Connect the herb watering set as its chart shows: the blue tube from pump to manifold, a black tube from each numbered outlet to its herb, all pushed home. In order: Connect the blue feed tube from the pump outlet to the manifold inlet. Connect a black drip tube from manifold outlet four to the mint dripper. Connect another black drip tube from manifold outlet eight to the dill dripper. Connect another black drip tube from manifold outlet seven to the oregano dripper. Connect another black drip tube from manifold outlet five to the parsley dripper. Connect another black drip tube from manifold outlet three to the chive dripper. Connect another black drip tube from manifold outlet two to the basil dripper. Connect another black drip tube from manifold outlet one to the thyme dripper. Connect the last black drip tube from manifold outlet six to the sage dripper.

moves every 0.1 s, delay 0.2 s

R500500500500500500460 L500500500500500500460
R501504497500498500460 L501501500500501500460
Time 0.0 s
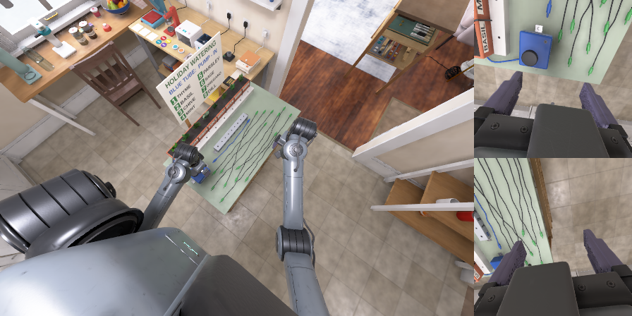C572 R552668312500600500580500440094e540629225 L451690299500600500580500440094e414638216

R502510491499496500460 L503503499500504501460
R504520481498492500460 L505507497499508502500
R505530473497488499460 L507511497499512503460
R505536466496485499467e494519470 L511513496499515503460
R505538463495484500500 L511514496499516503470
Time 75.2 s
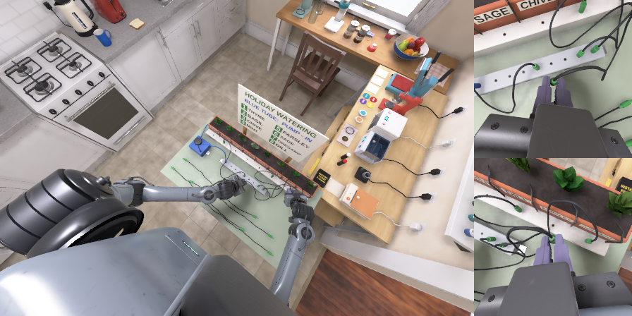C571 R573721279507584554600496492009e525650176 L512725291545584531548507413011e405645264

R502516511 L511514508499497496500
R500510507 L507511505
R500505503 L503506503
L501502501
R500500500
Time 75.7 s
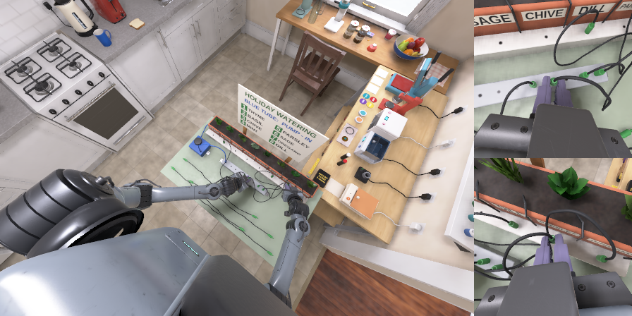C571 R574730285507580560599500488009e528650181 L518732296551579533554500416011e411647263

hold
hold
hold
R500507500 L499506500
R500513500 L499511500
R500513500 L500512500
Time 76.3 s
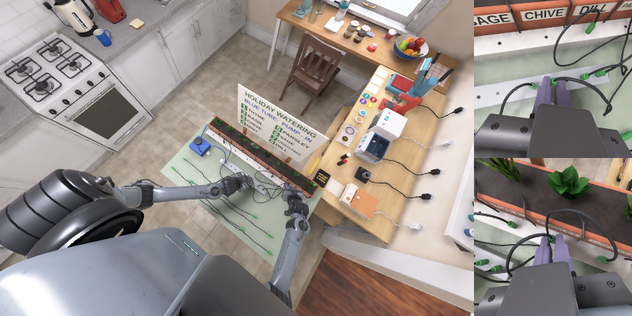C571 R574731285507580560599500488010e528650182 L518732296551579533554500416011e412647263

R500510500 L501510500
R499508500 L500508500
R499507500 L500506500
R499507499 L499506500
R500507499499500500500 L498507499499500501500
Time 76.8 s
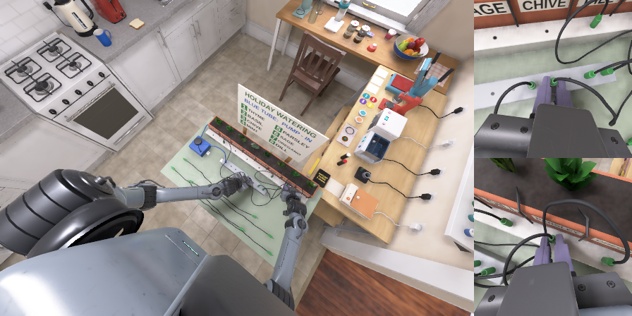C571 R573737285507580559599500488010e530650184 L518738296551579533554500416011e415648263

hold
L498505499
hold
hold
R499507497499501501500 L497507498
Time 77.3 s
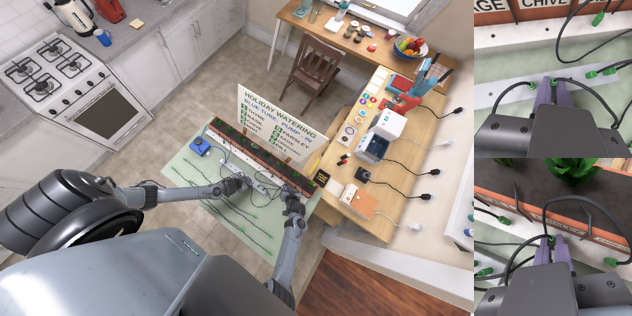C571 R573738285507580559599500488011e531650184 L518739296551579533554500416011e415648262

R498510496498501501500 L497509498499500502500
R497513495 L496511497499500503500
R496516493496500501500 L494514496
R495519491495500501500 L493516496498501504500
R494521490494501502500 L491519495497501505500
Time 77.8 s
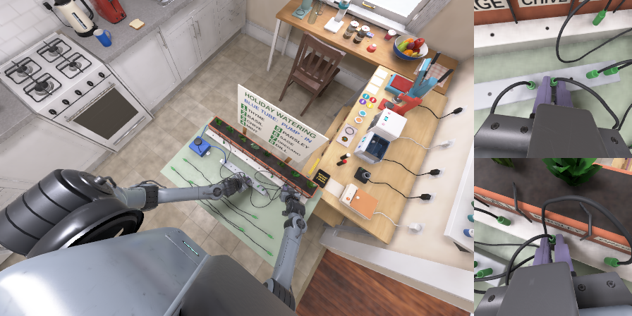C571 R573739285507580560599500488011e531650184 L518740296551579534555500416011e416648262

R494521489
L491517494498500505500
R494517489
hold
hold
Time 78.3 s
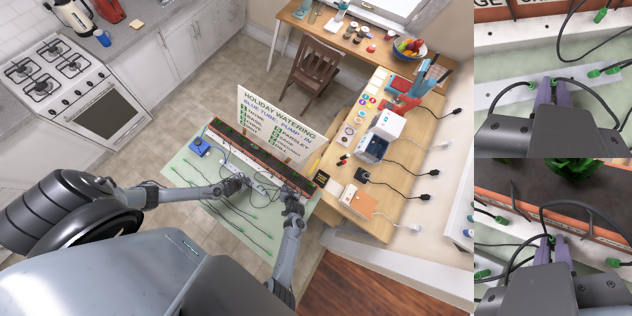C571 R569740289507580560599501488011e528650187 L514741299550580533555500416011e412648264

R494519489 L490516494
R493520488494500502500 L490517494
hold
R494518489 L491516494
R497510494497500501500 L495508497499500503500
R500502499500500500500 L499501500500500500500
R501500501 L500499501
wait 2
